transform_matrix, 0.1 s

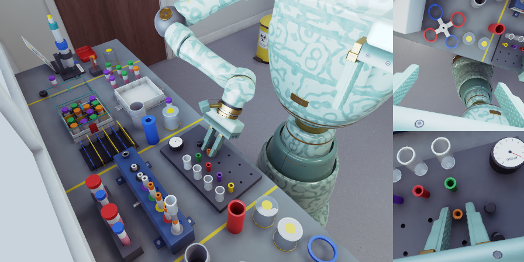R 434 -88 35, 54 0 -84, -1 -100 0, 22. L 444 258 410, 0 0 -100, 0 -100 0, 110. Base. Camera 768 296 657, -41 -55 -73, -77 64 -4
right matrix: 0.842 -0.006 0.540 0.434 -0.006 -1.000 -0.002 -0.088 0.540 -0.002 -0.842 0.035; gripper: 0.022
left matrix: 1.000 0.001 0.000 0.444 0.001 -1.000 0.000 0.258 0.000 0.000 -1.000 0.410; gripper: 0.110
base: 0.000 0.000 0.000

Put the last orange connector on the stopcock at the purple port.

right matrix: 0.842 -0.006 0.540 0.434 -0.006 -1.000 -0.001 -0.088 0.540 -0.002 -0.842 0.035; gripper: 0.009
left matrix: 1.000 0.001 0.000 0.445 0.001 -1.000 0.000 0.258 0.000 0.000 -1.000 0.410
